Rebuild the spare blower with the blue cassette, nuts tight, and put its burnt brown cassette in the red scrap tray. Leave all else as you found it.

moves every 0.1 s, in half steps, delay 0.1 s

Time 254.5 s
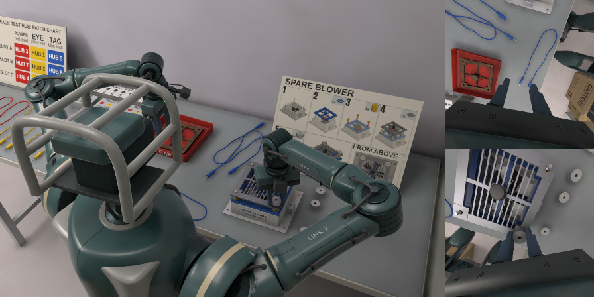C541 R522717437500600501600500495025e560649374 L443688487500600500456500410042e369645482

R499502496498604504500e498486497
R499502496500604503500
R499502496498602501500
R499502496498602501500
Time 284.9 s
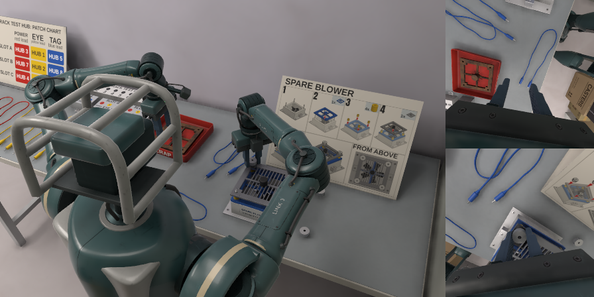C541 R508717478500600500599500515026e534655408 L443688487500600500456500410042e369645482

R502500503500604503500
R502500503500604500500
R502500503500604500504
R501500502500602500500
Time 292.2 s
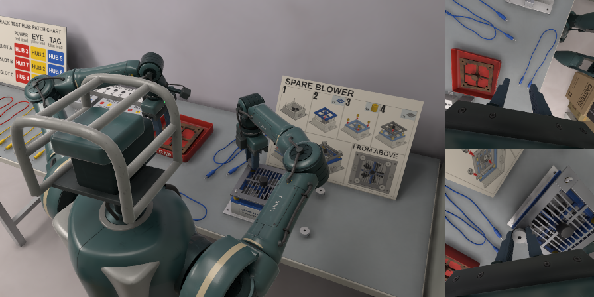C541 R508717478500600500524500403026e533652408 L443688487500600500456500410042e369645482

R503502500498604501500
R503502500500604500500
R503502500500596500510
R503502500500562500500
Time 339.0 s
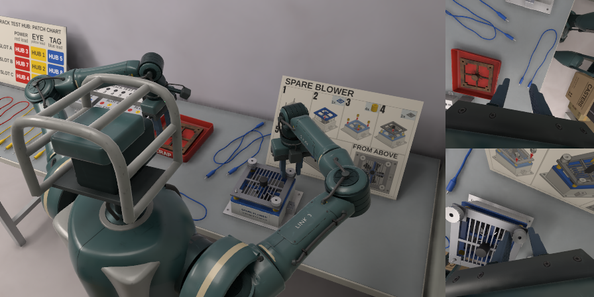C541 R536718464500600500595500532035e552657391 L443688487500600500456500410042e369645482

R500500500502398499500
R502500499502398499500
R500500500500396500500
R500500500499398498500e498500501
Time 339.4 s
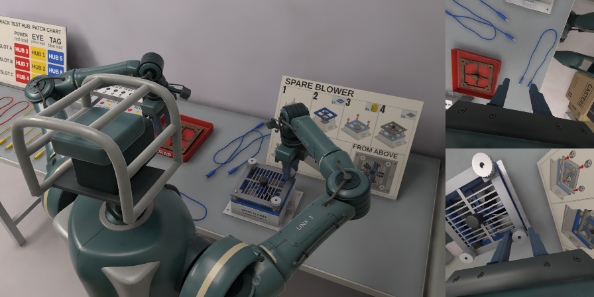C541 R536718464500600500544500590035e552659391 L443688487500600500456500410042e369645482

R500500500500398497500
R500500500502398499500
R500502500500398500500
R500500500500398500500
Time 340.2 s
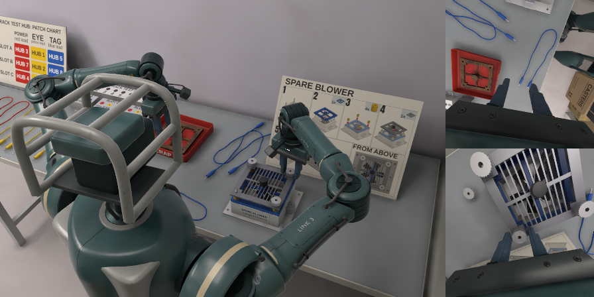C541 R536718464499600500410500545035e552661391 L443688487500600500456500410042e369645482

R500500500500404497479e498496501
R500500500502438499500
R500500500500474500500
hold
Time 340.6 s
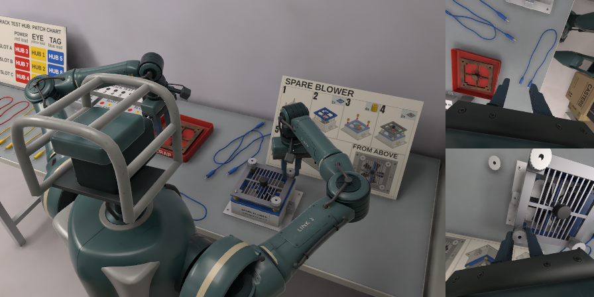C541 R535718464500600500400500497025e552661391 L443688487500600500456500410042e369645482

hold
R500500500500500500500
hold
hold
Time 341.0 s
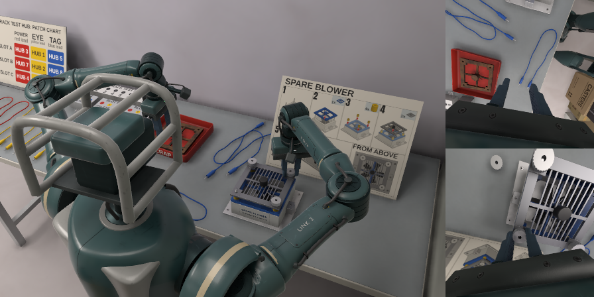C541 R536718464500600500400500497024e552661391 L443688487500600500456500410042e369645482

hold
hold
R500502500
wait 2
R500502500500546500500
R500502500500590500500
R500502500498606501500
R500502500500606503500
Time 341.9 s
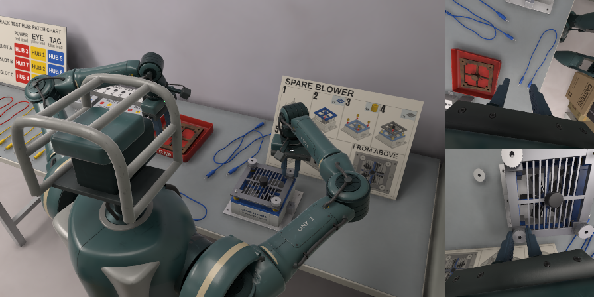C541 R536718464500600500413500549024e552660391 L443688487500600500456500410042e369645482

R500502500500608503500
R500502500500608503500
R500502500500608503500
R500502500500608503500e500492497
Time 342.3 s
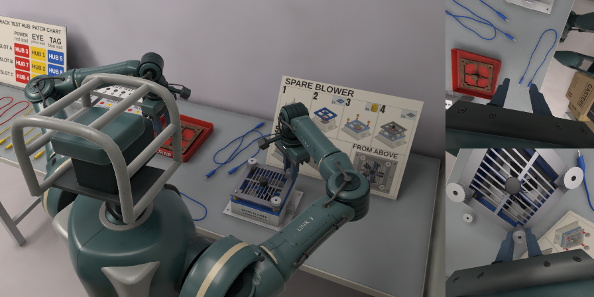C541 R536718464500600500477500597024e552660391 L443688487500600500456500410042e369645482

R500502500500606503500
R500502500501606502500
R500502500501608502500
R500502500500608503500
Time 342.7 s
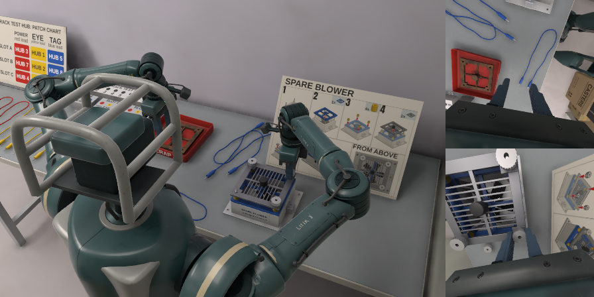C541 R536718464500600500555500584024e552658391 L443688487500600500456500410042e369645482

R498502501500606503500
R498502501498608501500
R500502500498608501500e497488500
R501502502500606503500
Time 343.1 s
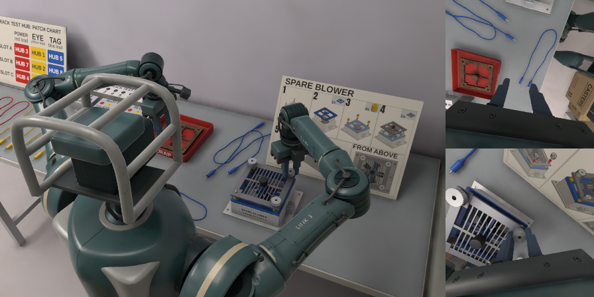C541 R536718464501600500599499517024e552657391 L443688487500600500456500410042e369645482

R501502502500606503500
R501502502500608503500
R501502502500610503500
R501502502500602503500
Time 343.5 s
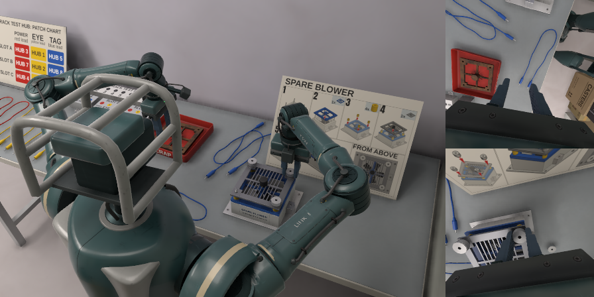C541 R535718464500600500580500440024e551655391 L443688487500600500456500410042e369645482

R501502502500570500500
R500500500500480500500
hold
hold
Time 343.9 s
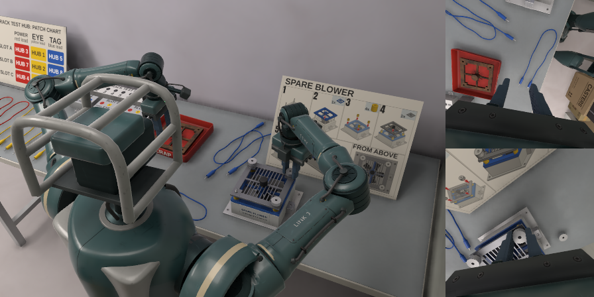C541 R536718464500600499573500432024e551655392 L443688487500600500456500410042e369645482

hold
hold
R500500500501498502518
R500496500
R500476500
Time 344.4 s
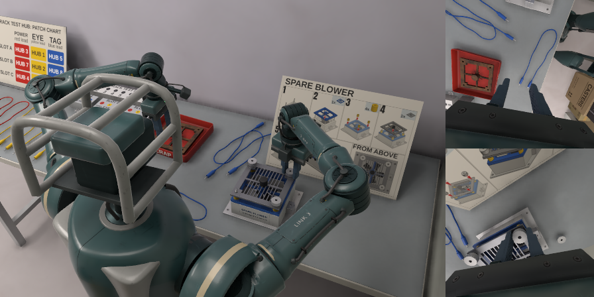C541 R536718464500600500574500432037e551655391 L443688487500600500456500410042e369645482

R500454497502492499500
R503448480502468499500
R506456464500440500500
R509480451500422500500
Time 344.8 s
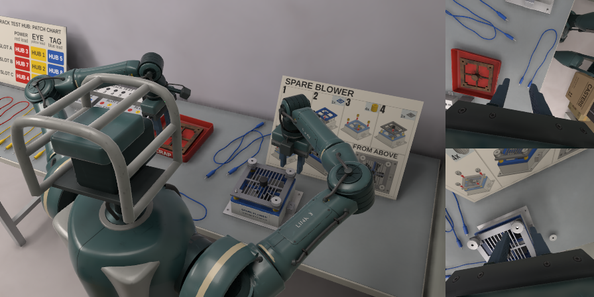C541 R536708460500600500588500452042e554651387 L443688487500600500456500410042e369645482

R508502445500412500500
R508514443499408498500
R509514444500406500500e527508451
R509514444500406500500e524506451
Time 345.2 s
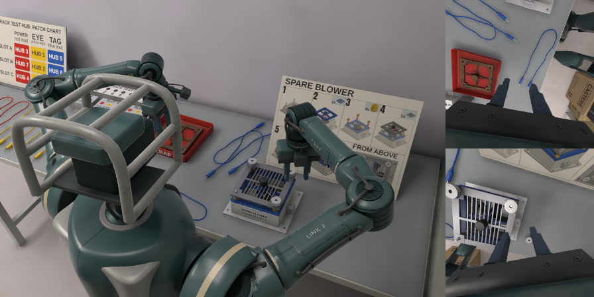C541 R538709448500600500598500520042e560653376 L443688487500600500456500410042e369645482

R509514444500408500500
R508514443500408500500
R508518443500408500500
R509532444500408497500
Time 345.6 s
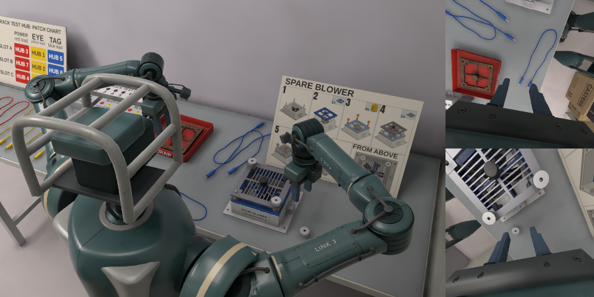C541 R540713435499600500561500579042e565656364 L443688487500600500456500410042e369645482

R508548450499414498500
R507562465500440500500e509524469
R503566480500466500500
R501552492500486500500
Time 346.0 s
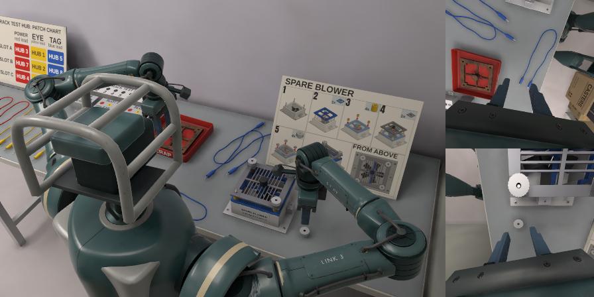C541 R541723427500600500520500598042e567660358 L443688487500600500456500410042e369645482

R500534497
R500514500500500500500
hold
hold
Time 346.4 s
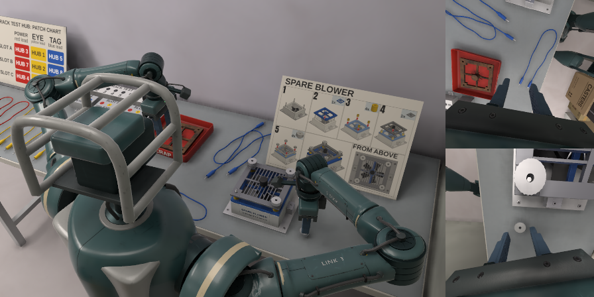C541 R541730426500600500517500599042e567664357 L443688487500600500456500410042e369645482

R500500500
R500504500
R501518502
R501532502
R500534500
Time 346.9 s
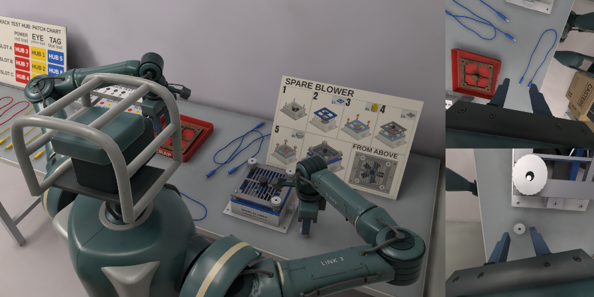C541 R541733427500600500517500599042e567665358 L443688487500600500456500410042e369645482

R500530500
R500526500
R500524500
R500514500
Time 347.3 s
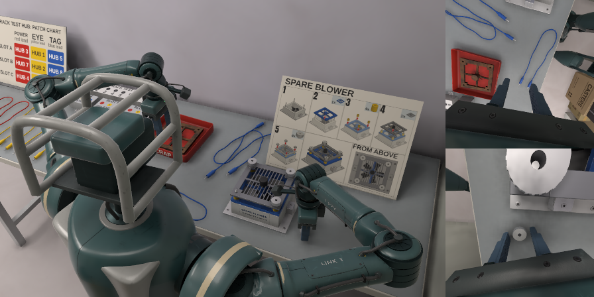C541 R541739427500600500517500599042e567668358 L443688487500600500456500410042e369645482

R500504500
hold
R500500500500500500474
hold
hold
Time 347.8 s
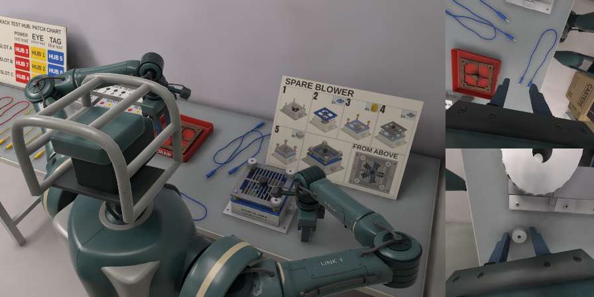C541 R541740427500600500517500599032e567668359 L443688487500600500456500410042e369645482

hold
hold
hold
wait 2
R500474500500488500500
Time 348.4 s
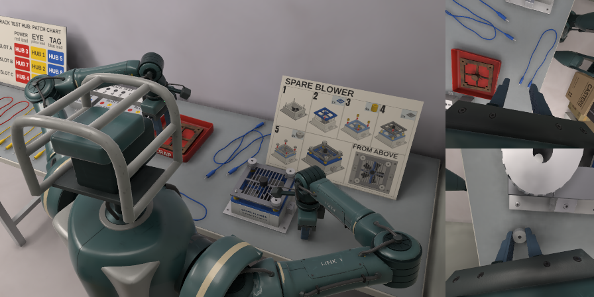C541 R541740427500600500517500599024e567668359 L443688487500600500456500410042e369645482

R500444500500474500500
R498420501500454500500
R494408502500434500500
R483406507500422500500e494456509
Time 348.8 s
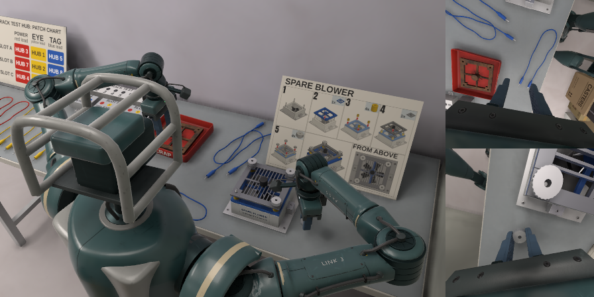C541 R541724427500600500482500598024e567662357 L443688487500600500456500410042e369645482

R469412515499416498500e490456524
R453424524499414498500e486464539
R441436530500412500500e483474552
R428456537500414500500e478480562
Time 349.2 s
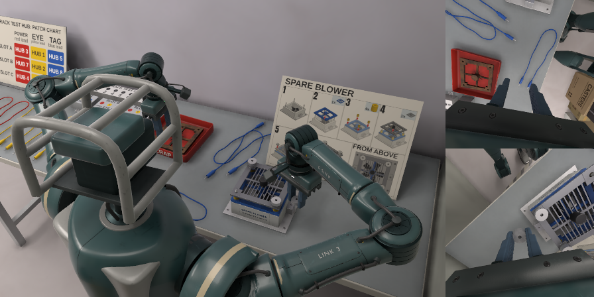C541 R533708431500600500432500573024e565655362 L443688487500600500456500410042e369645482

R417472542500416500500e471484573
R412484546500422500500
R411492544502428499500
R411496544503430500500
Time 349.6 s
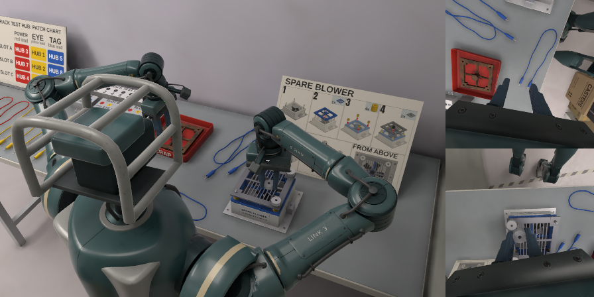C541 R512702442501600499401501513024e557651382 L443688487500600500456500410042e369645482

R414496545501432502500
R425502539500438500500
R442510529500448500500
R469518515501468502500
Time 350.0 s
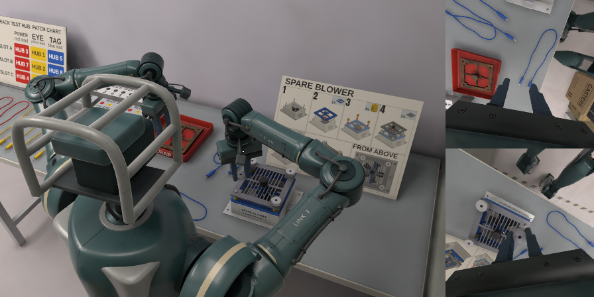C541 R496703450500600499406500466024e547653396 L443688487500600500456500410042e369645482

R491520504503488500500
R500512500
R500504500500500500500
hold
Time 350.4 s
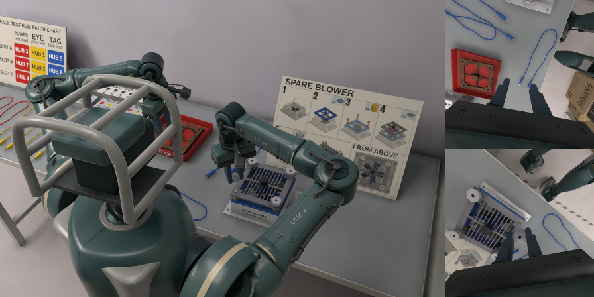C541 R495705451500600500408500461024e546654397 L444688487500600500456500410042e369645482

hold
hold
R502504499
R502508499
R500512500
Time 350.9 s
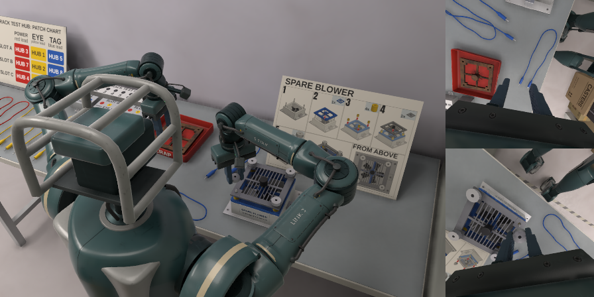C541 R495706451500600500408500461024e546654397 L443688487500600500456500410042e369645482

R500512500
R502510499
R502510499
R500512500e500498500
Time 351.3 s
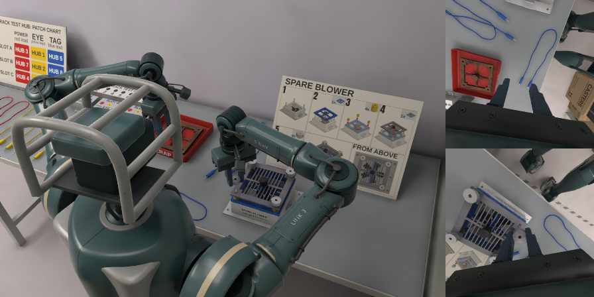C541 R495709451500600500408500461024e547656397 L443688487500600500456500410042e369645482

R500512500
R500510500
R502512499
R500512500
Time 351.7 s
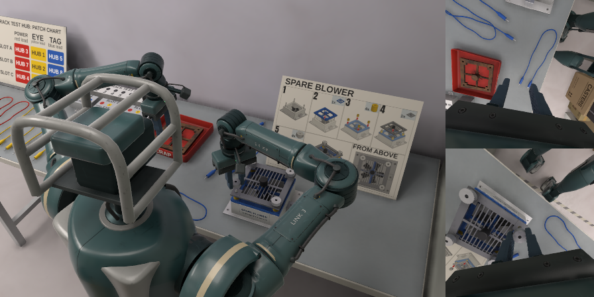C541 R495711450500600500408500461024e547656397 L443688487500600500456500410042e369645482

R500510500
R500510500
R501510502
R500512500
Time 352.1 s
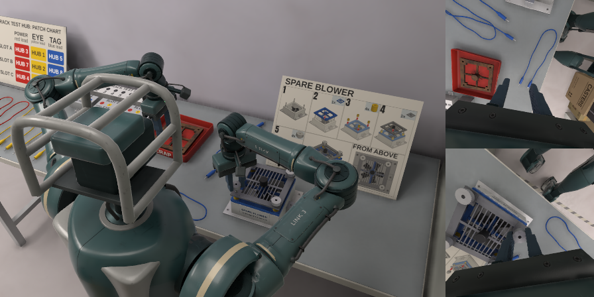C541 R495714451500600500408500461024e547658397 L443688487500600500456500410042e369645482

R500512500
R500510500
R500512500
R500510500
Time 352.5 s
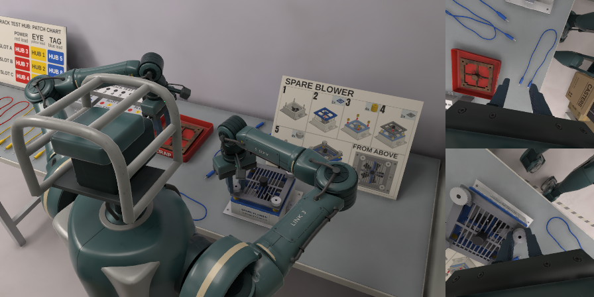C541 R495716451500600500408500461024e547659397 L443688487500600500456500410042e369645482

hold
hold
R503504500500546500500
R503504500500590500500
R503504500497606500500
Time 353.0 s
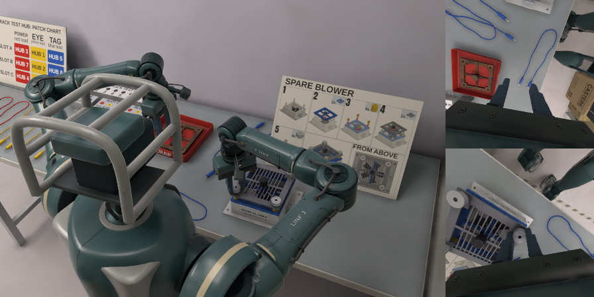C541 R495716451500600500401500484024e547659397 L443688487500600500456500410042e369645482

R502504499498608501500
R502504499498608501500
R502504499498608501500e499488498
R503504500498608501500
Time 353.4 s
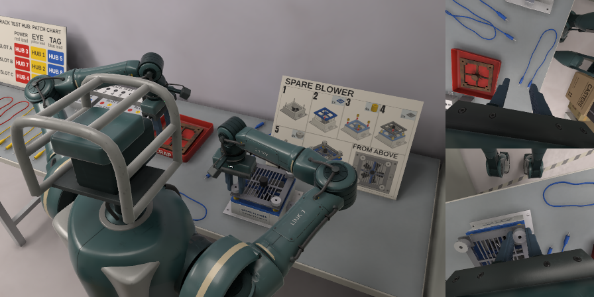C541 R495716451500600500420500560024e547657397 L443688487500600500456500410042e369645482

R503504500498610501500
R502504499498608501500
R502504499498608501500
R502504499498608501500
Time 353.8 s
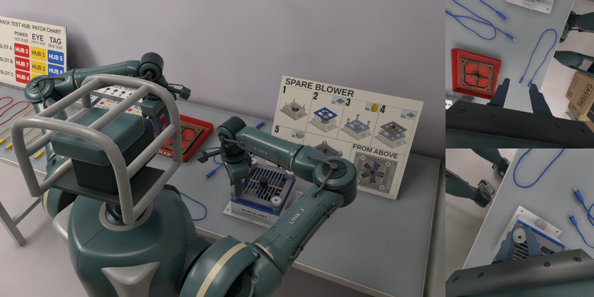C541 R495716451500600500489500599024e546655397 L443688487500600500456500410042e369645482

R502504499498610501500
R502504499498608501500
R502504499498608501500e497486500
R502504499498608501500
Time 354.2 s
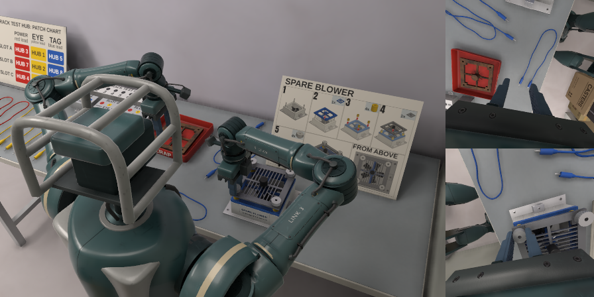C541 R495716451500600501565500576024e546652397 L443688487500600500456500410042e369645482

R502504499497608500500
R502504499498610501500
R502504499498608501500
R502504499497608502500e494482499
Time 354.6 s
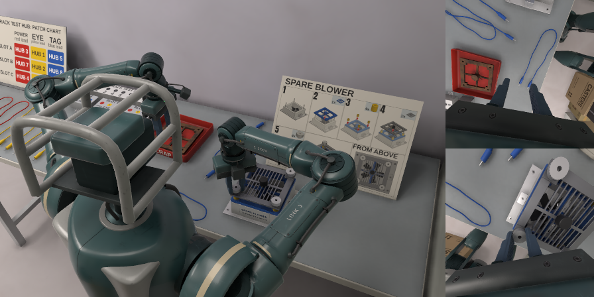C541 R495716451500600501600500504024e545650397 L443688487500600500456500410042e369645482

R502504499497608502500
R502504499498608501500
R502504499498608501500
R502504499498610501500
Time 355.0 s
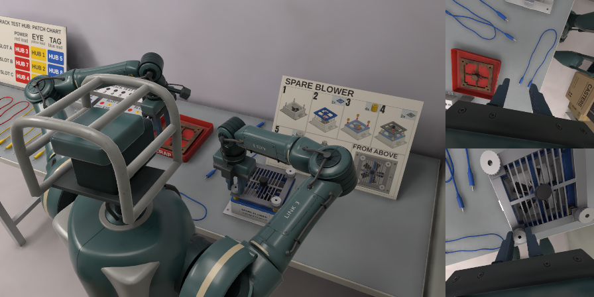C541 R495716451500600501572500430024e544645396 L443688487500600500456500410042e369645482

R502504499498610501500
R502504499498608501500
R502504499498600501511
R502504499498566501500
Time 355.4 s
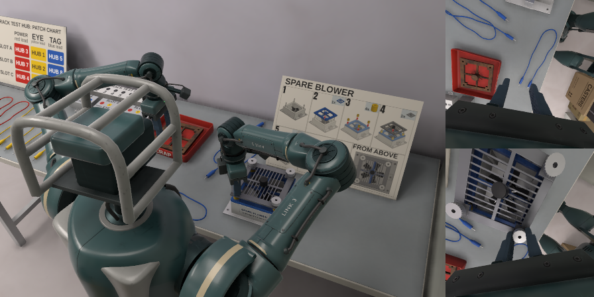C541 R495716451501600501499501400025e542642396 L443688487500600500456500410042e369645482

R500502500498522501500
R500500500500464500500
R500500500502418499500
R500500500500400500500
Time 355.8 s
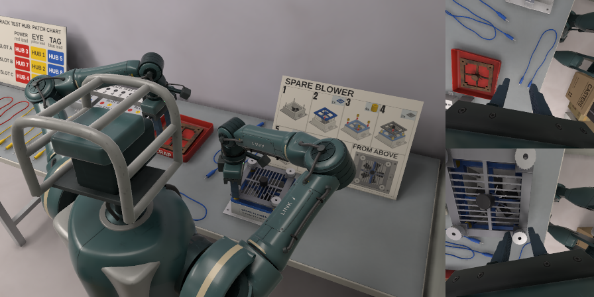C541 R495717451500600500500500400035e543643396 L443688487500600500456500410042e369645482

R500500500500398500500
R500498500503398500500e508510497
R500500500501398502500
R498500501500398500500
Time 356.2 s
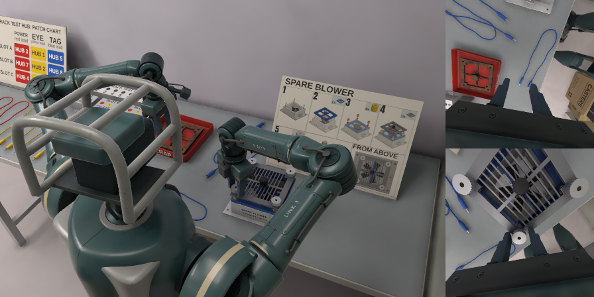C541 R495717451500600500563500422035e544646396 L443688487500600500456500410042e369645482

R500500500502398499500
R500500500502398499500
R500500500502396499500
R500502500500396500500
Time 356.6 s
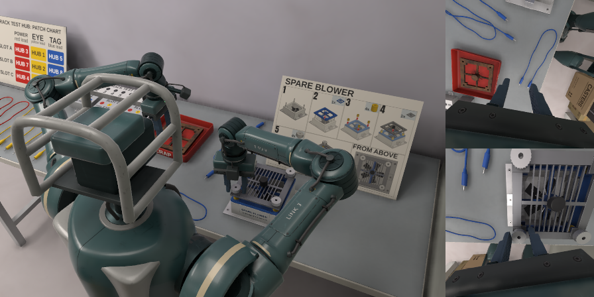C541 R495717451500600500600500499035e546650397 L443688487500600500456500410042e369645482

R500500500500398500500
R500500500502398499500e500508503
R500500500502398499500
R500500500500398500500
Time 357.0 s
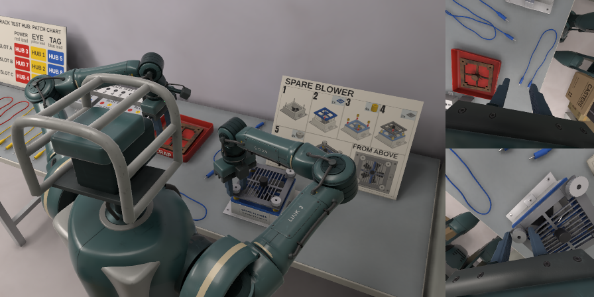C541 R495717451500600500571500570035e546653397 L443688487500600500456500410042e369645482

R500500500500398500500
R500500500500398500500
R500500500500396500500
R500500500502398499500e502504499
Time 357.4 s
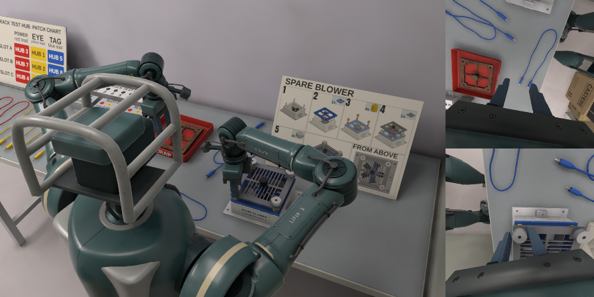C541 R495717451500600500500500600035e547656397 L443688487500600500456500410042e369645482

R500500500503398500500
R500500500500398500500
R500500500500398500500
R500500500502396499500
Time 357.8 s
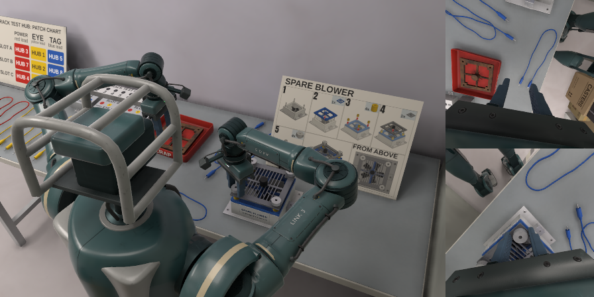C541 R495717451500600500430500571035e547658397 L443688487500600500456500410042e369645482

R500500500502398499500
R500500500500398500500e500500500
R500500500500398500500
R500500500502398499500
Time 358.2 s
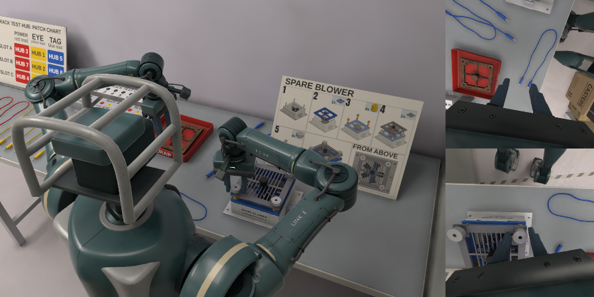C541 R495717451500600500400500500035e547659397 L443688487500600500456500410042e369645482

R500500500502404499485
R501500502500438500500
R500500500500476500500
R501500502502494499500
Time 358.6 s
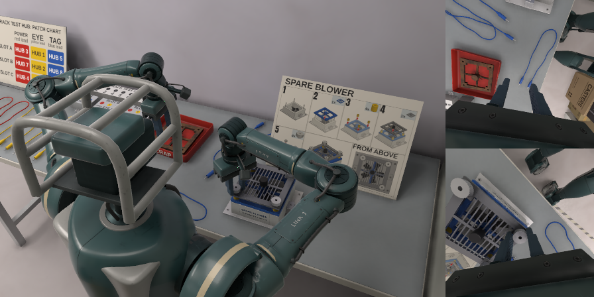C541 R495717451500600500416500446026e547660397 L443688487500600500456500410042e369645482

hold
R501500502500500500493
hold
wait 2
R501500502500544500500
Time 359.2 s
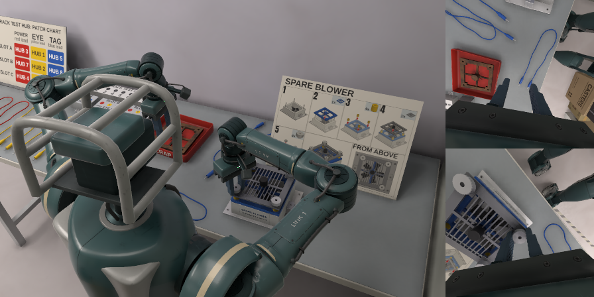C541 R495717451500600500417500445026e547660397 L443688487500600500456500410042e369645482

R501500502499588498500
R501500502498602501500
R501500502498604501500
R503500500500606500500
